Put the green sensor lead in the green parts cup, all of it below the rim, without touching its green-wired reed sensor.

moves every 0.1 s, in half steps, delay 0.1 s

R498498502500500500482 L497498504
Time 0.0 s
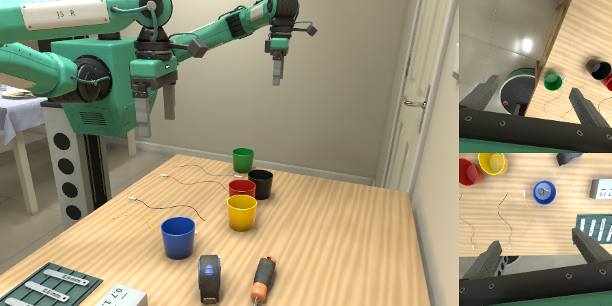C522 R468556412500600500478500402110e376513401 L541552524500600500479500402110e514511612

R500508500502506500500 L499498508
R503526494504516501460 L499498516
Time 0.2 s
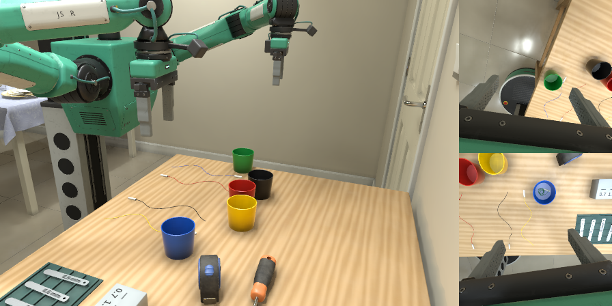C522 R468556412500600500478500403092e376513401 L541552524500600500479500402110e514511612

R508548487506528503464 L500498533
R514568480508540503460 L502498549
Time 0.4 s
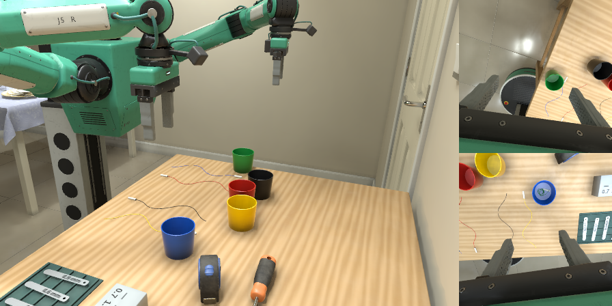C522 R469562411499600503467502406056e377514400 L542552527500600500479500402110e514512615

R516578476509548506460 L503498565
R516584476509552506477 L503498576
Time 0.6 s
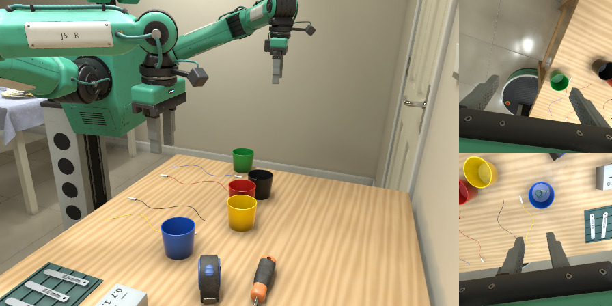C522 R471571408497600506451504413016e379516399 L542552533500600500479500402110e514512622

R517588475509552508500 L504498582e492504570
R516586476509552508500 L503498584e488502569
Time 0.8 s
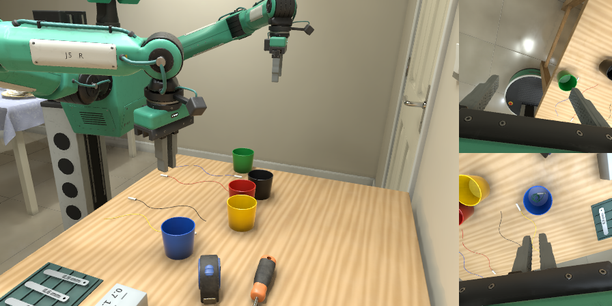C522 R472578406497600509439505421012e380517398 L543552540500600500479500402110e514513626

R514584476508550510500 L503498578e489506563
R514578478506546509500 L502500567e491510553
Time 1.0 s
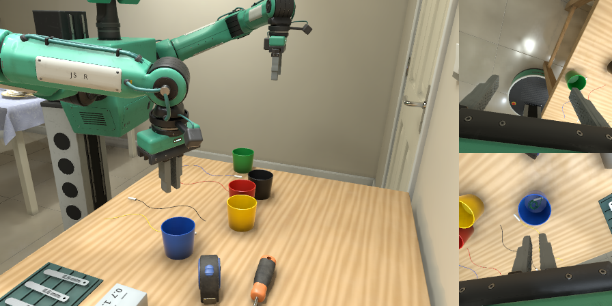C522 R474588403495599514424505435012e384518398 L543552549500600500479500402110e513513634

R511562484505536507500 L501500551e491506539
R508544489503526505500 L500498536
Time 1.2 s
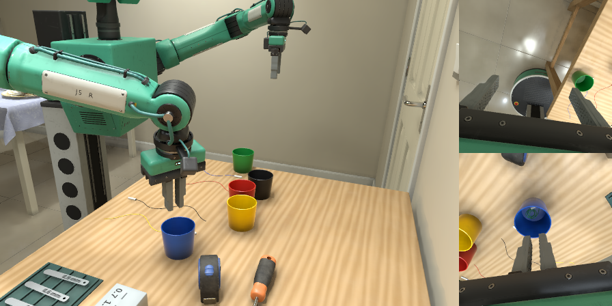C522 R476598400494598518413503450012e389519397 L544552556500600500479500402110e511514642

R503522496502514502500 L498496520
R498506500500506500500
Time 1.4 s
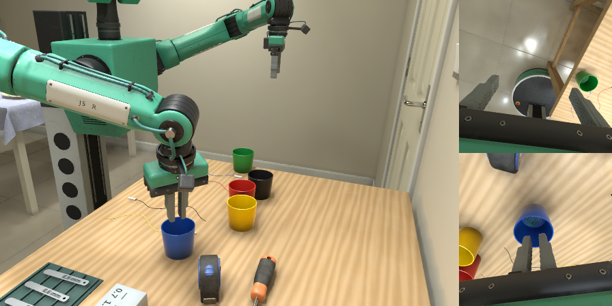C522 R477600399494598519411503455012e390519397 L544552558500600500479500402110e511514643

R498498502
hold
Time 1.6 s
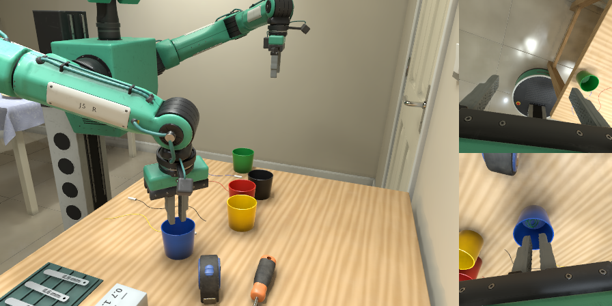C522 R477601399494598519410503456012e391519397 L544552558500600500479500402110e511514644

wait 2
L497498504
R495494505 L497498506
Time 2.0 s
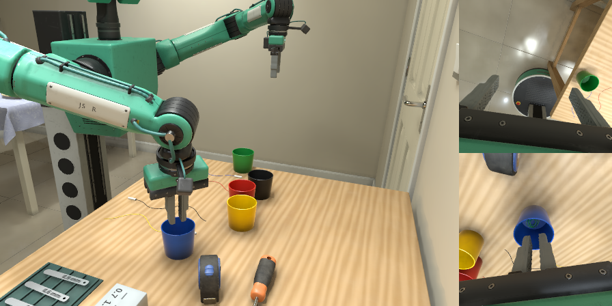C522 R477601399494598519410503456012e391520397 L544552558500600500479500402110e511514644

hold
L497498504
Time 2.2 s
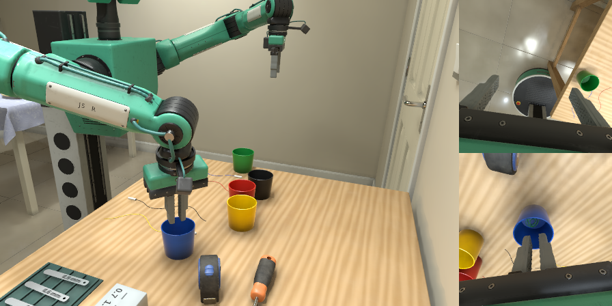C522 R476600400494598519410503456012e390520397 L544552559500600500479500402110e510514644

hold
hold
R498508502
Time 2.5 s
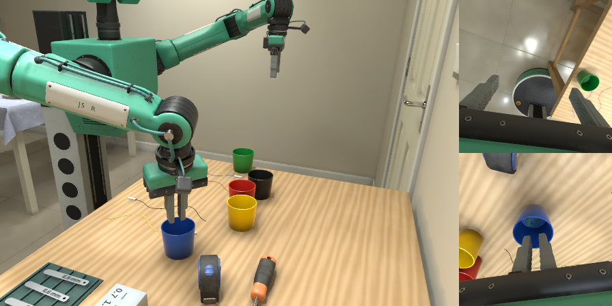C522 R476600399494598519410503456012e390520397 L544552559500600500479500402110e510514644

R497520504
R497534508
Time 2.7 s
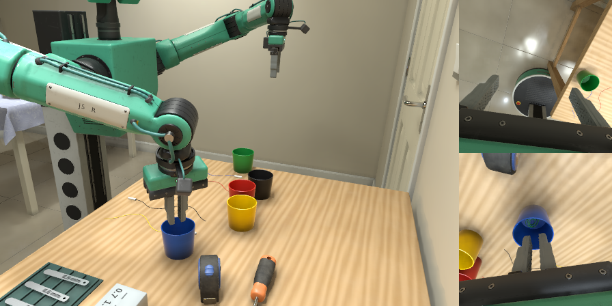C522 R476602399494598519410503456012e390520397 L544552559500600500479500402110e510514644

R496542510
R494548511
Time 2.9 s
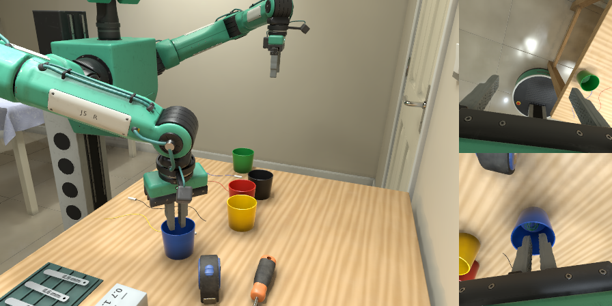C522 R476606400494598519410503456012e391521396 L544552559500600500479500402110e510514644

R494548513
R494544511
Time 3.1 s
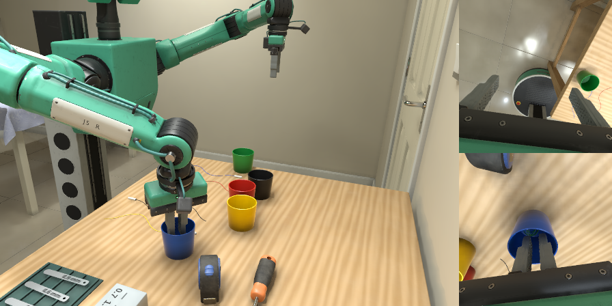C522 R476612401494598519410503456012e392522396 L544552559500600500479500402110e510514644

R496536510
R497526508
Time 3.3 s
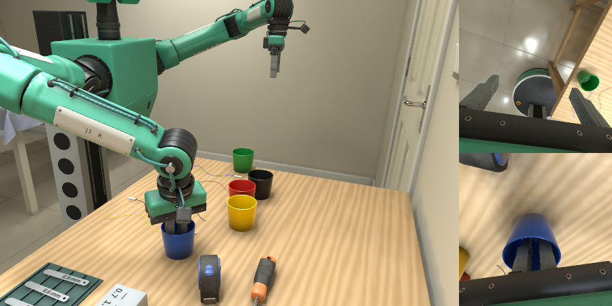C522 R475618402494598519410503456012e394524395 L544552559500600500479500402110e510514644

R497516508
hold
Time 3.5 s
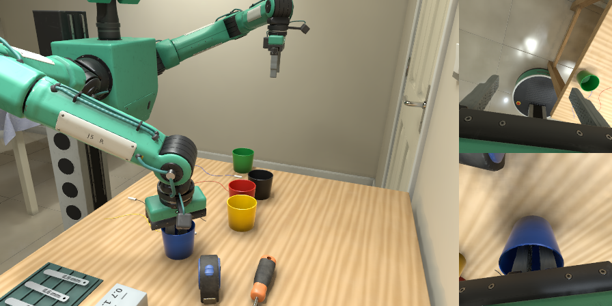C522 R475619403494598519410503456012e394524395 L544552559500600500479500402110e510514644

hold
R498502502
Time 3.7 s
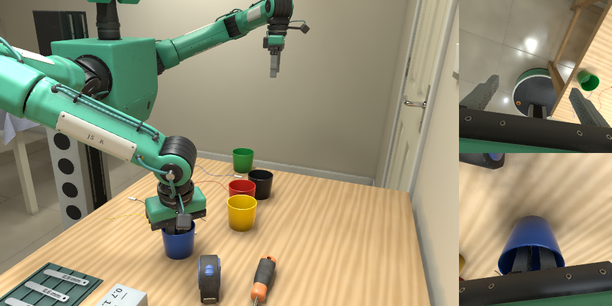C522 R475620403494598518410503456012e395524395 L544552559500600500479500402110e510514644

R498502502500500500494
R498502502500500500494
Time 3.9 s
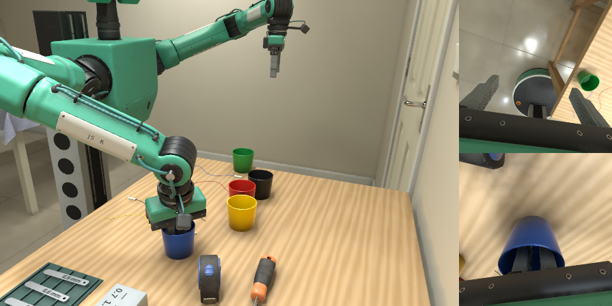C522 R475620403494598518410503456012e395524395 L544552559500600500479500402110e510514644

R498502502500500500494
R498500502500500500495
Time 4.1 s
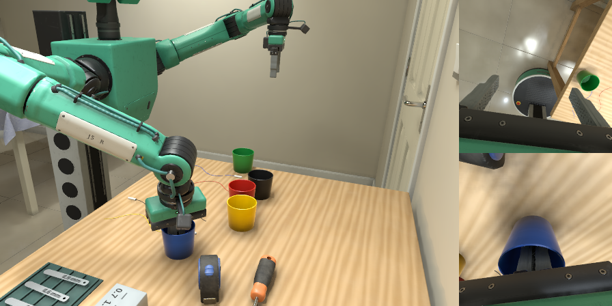C522 R475620403494598518410503456002e395524395 L544552559500600500479500402110e510514644

hold
hold
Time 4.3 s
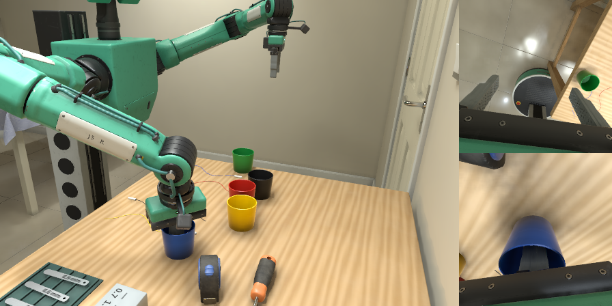C522 R475620403494598519410503456000e395524395 L544552559500600500479500402110e510514644

hold
hold
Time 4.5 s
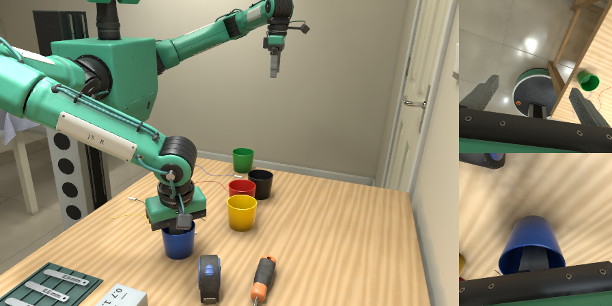C522 R475620403494598519410503456000e395524395 L544552559500600500479500402110e510514644

R498486498
R499468494
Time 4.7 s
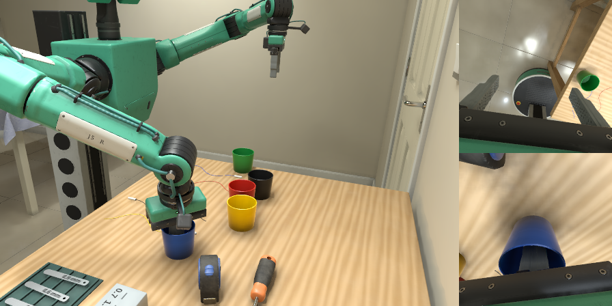C522 R475619403494598519410503456000e394524395 L544552559500600500479500402110e510514644

R501444492
R499428492
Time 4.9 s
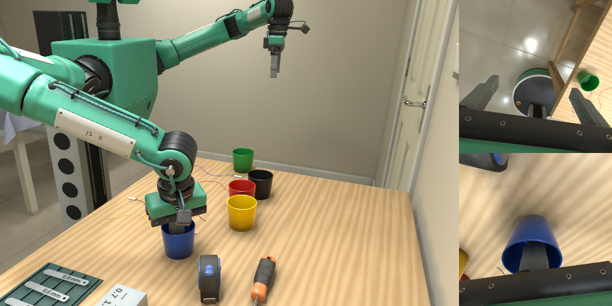C522 R476616402494598519410503456000e394524395 L544552558500600500479500402110e510514644

R501412492
R501402492
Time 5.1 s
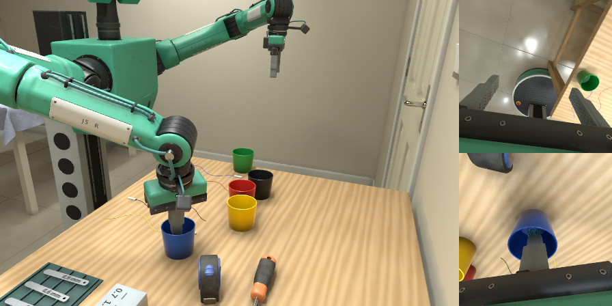C522 R476607401494598519410503456000e391523396 L544552559500600500479500402110e510514644

R501396494
R498396498
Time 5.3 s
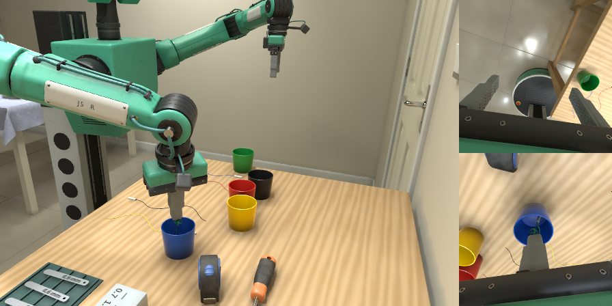C522 R476594400495598519410503456000e388519397 L544552559500600500479500402110e510514644

R498396502
R497400504
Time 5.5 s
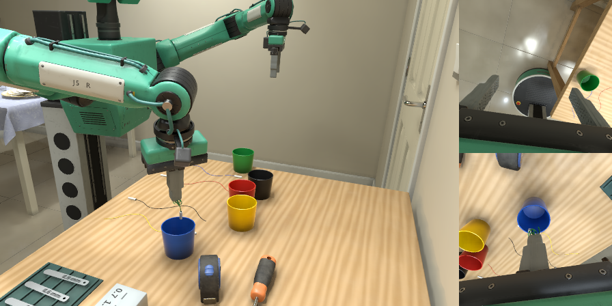C522 R476583399495598519410503456000e387515398 L544552559500600500479500402110e510514644

R498408502500498502500
R498424502
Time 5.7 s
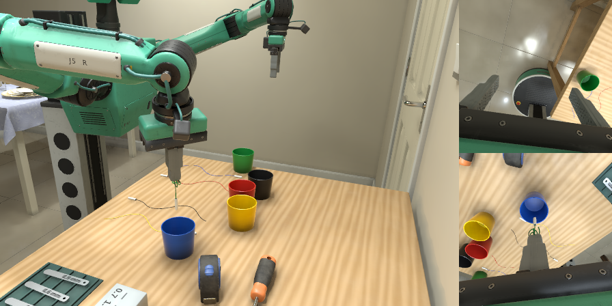C522 R476573399494598519410503456000e387512400 L544552559500600500479500402110e510514644

R498442502
R498460502
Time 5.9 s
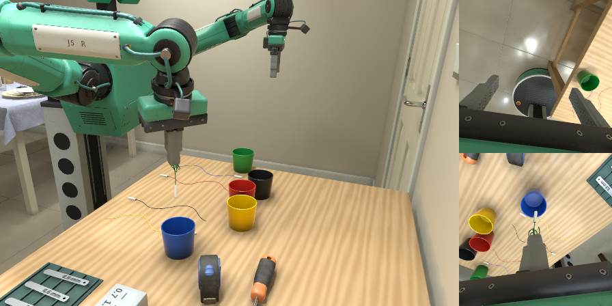C522 R476567399494598519410503456000e387509401 L544552559500600500479500402110e510514644

R498480502
hold
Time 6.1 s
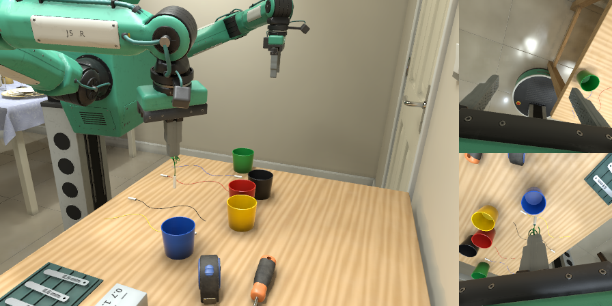C522 R476564399494598519410503456000e387508401 L544552559500600500479500402110e510514644

hold
hold
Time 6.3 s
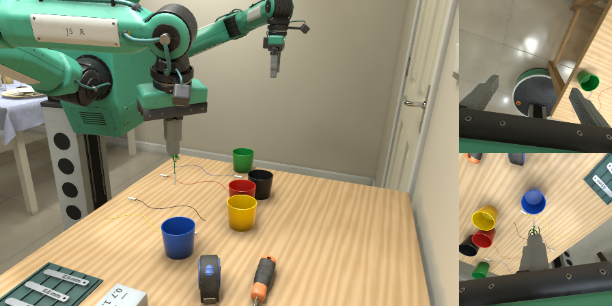C522 R476564399494598519410503456000e387508401 L544552559500600500479500402110e510514644

hold
hold
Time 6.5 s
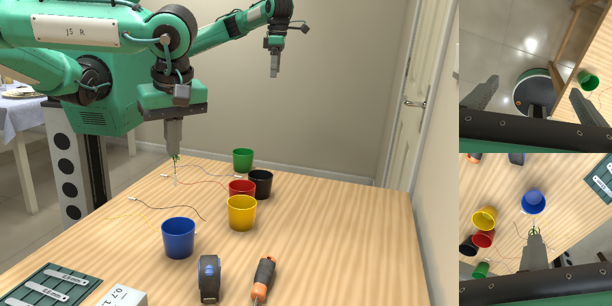C522 R476564399494598519410503456000e387508401 L544552559500600500479500402110e510514644

hold
hold
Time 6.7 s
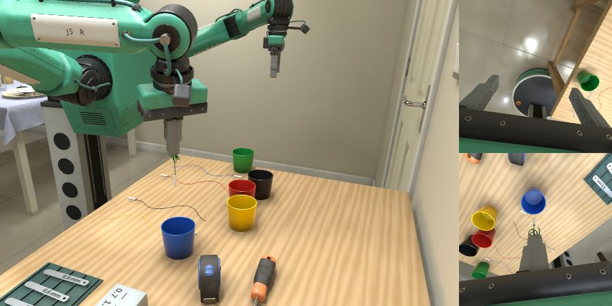C522 R476564399494598519410503456000e387508401 L544552559500600500479500402110e510514644

hold
hold
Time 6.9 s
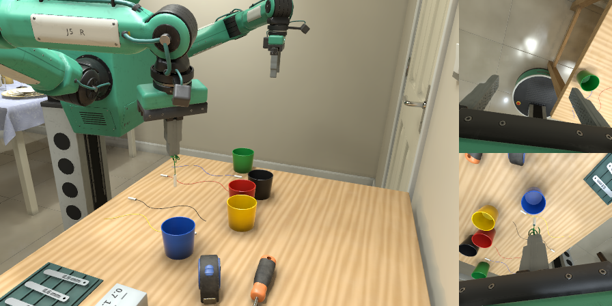C522 R476564399494598519410503456000e387508401 L544552559500600500479500402110e510514644

hold
hold
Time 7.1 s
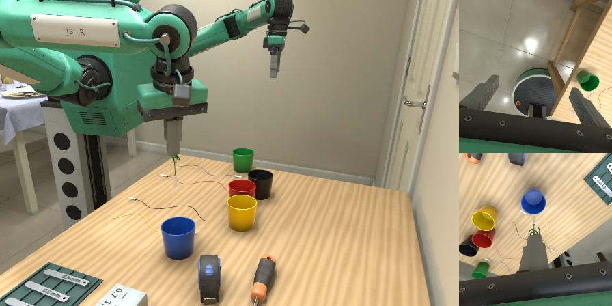C522 R476564399494598519410503456000e387508401 L544552559500600500479500402110e510514644

hold
R503498519500500498500
R510500536501498496500
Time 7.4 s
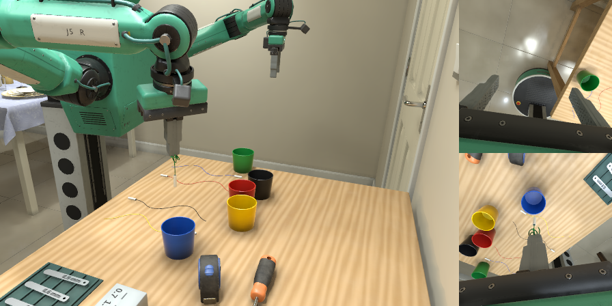C522 R476564400494598519410503456000e387508401 L544552559500600500479500402110e510514644

R517500556503496494500
R522500573503494492500
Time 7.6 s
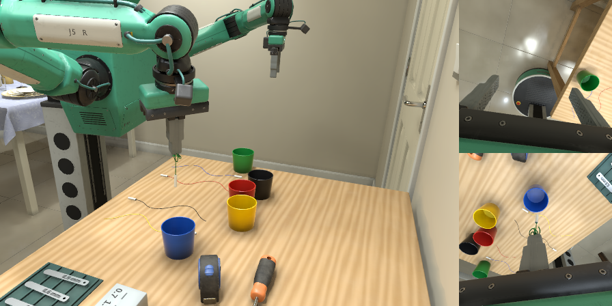C522 R478565404495598519411504455000e388507402 L544552559500600500479500402110e510514644

R526502592504492490500
R534504606506490489500
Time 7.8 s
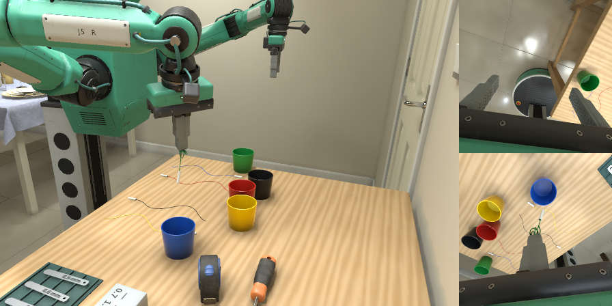C522 R481565412497598520412508453000e389506402 L544552559500600500479500402110e510514644

R537506614506490489500
R537504614506492489500
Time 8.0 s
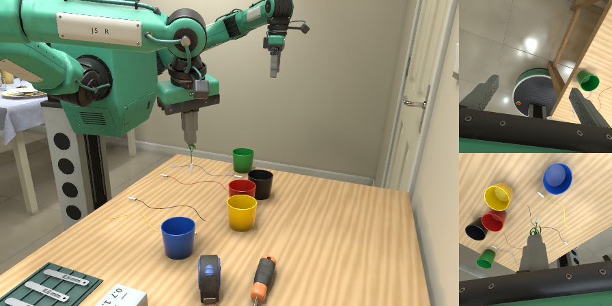C522 R484566421500598522414511450000e391505403 L544552559500600500479500402110e510514644

R534504616506492487500
R537504614506490487500
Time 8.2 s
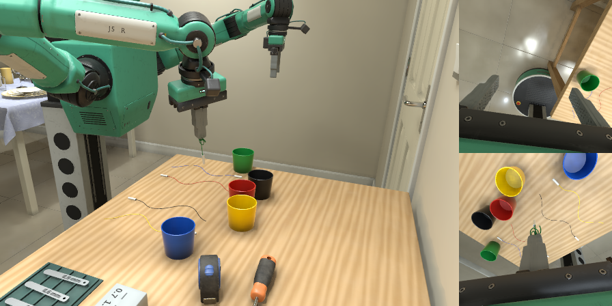C522 R488567433503597523416515448000e395501404 L544552559500600500479500402110e510514644

R536504616506490487500
R537504614504492487500
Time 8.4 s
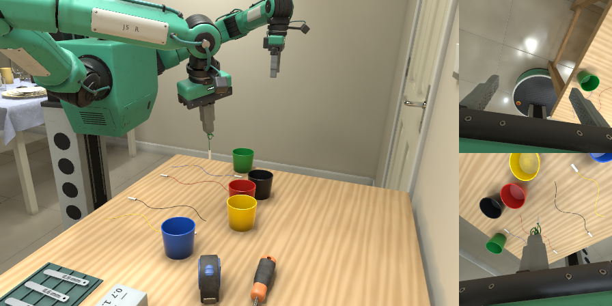C522 R493567445506597525419520445000e400498406 L544552559500600500479500402110e510514644

R536504616504492487500
R539504614504490487500
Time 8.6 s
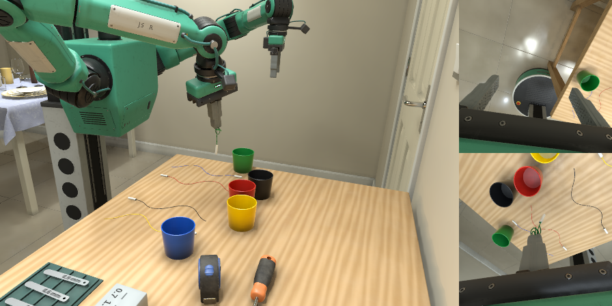C522 R497568457510596527422524443000e406494409 L544552559500600500479500402110e510514644

R539504614506490487500e575490525
R537504614506490487500e576512516
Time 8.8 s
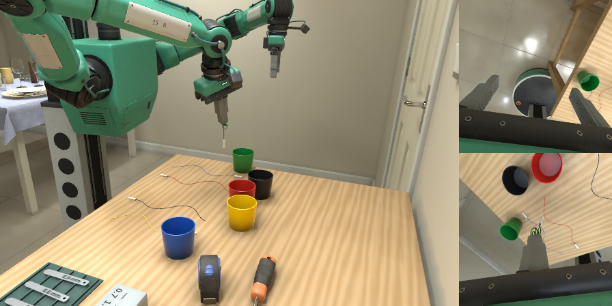C522 R502569472514595529426529439000e417490415 L544552559500600500479500402110e510514644

R537504612505490485500e580520516
R537504612505492485500e583516525
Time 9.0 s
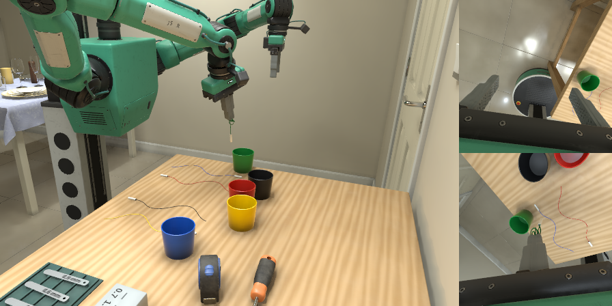C522 R507570484517594531430533437000e426492416 L544552559500600500479500402110e510514644

R533502599504492487500e577516524
R526500582504494490500e565512526
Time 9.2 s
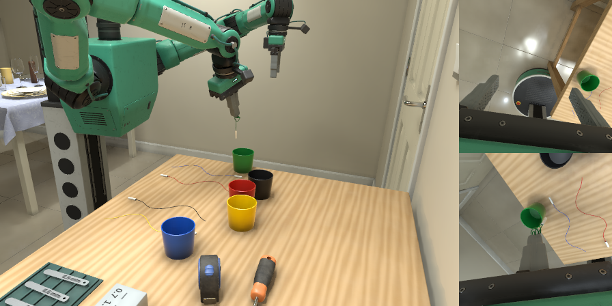C522 R511570495520592532433537436000e434493419 L544552559500600500479500402110e510514644

R520500560503496492500e546504524
R513500543503496494500
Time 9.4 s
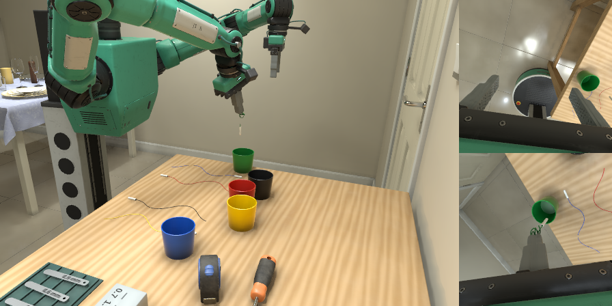C522 R514571503522592534436540435000e439493422 L544552559500600500479500402110e510514644

R506498523
R501498508500500498500
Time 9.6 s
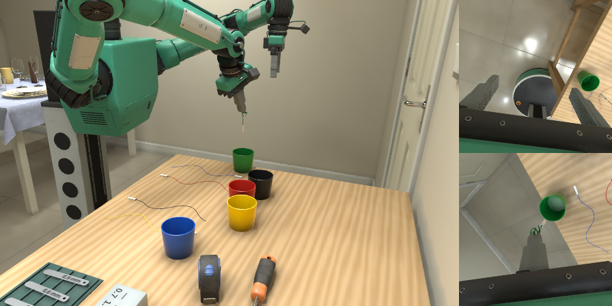C522 R515571507523591535437541434000e440493424 L544552559500600500479500402110e510514644

R498498502500500498500
R498498500
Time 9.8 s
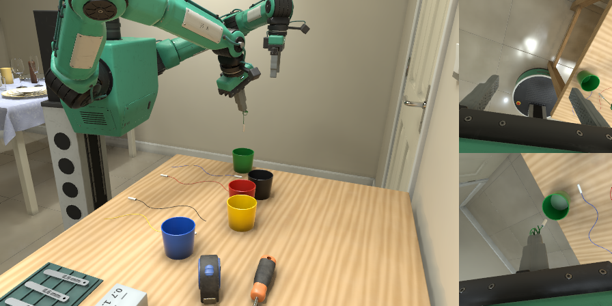C522 R515571507524591535437541434000e441493424 L544552559500600500479500402110e510514644

hold
hold
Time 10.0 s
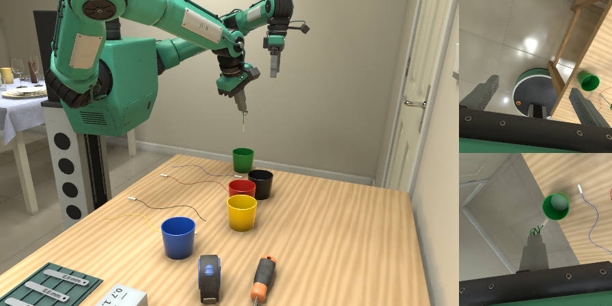C522 R515571507524591535438542434000e440493424 L544552559500600500479500402110e510514644

hold
hold
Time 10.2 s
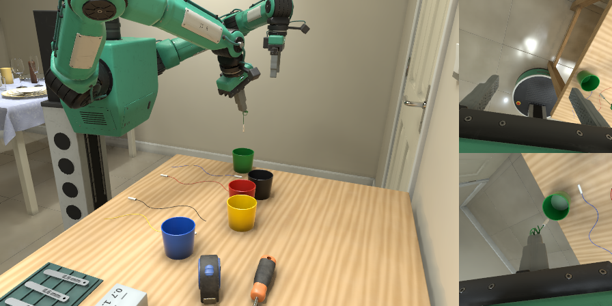C522 R515571507524591535438542434000e440493424 L544552559500600500479500402110e510514644

hold
R498500500
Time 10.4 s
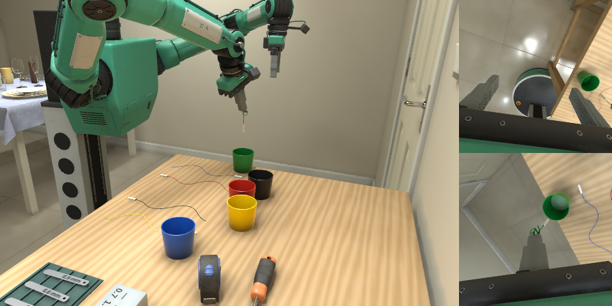C522 R515571507524591535438542434000e440493424 L544552559500600500479500402110e510514644

hold
hold
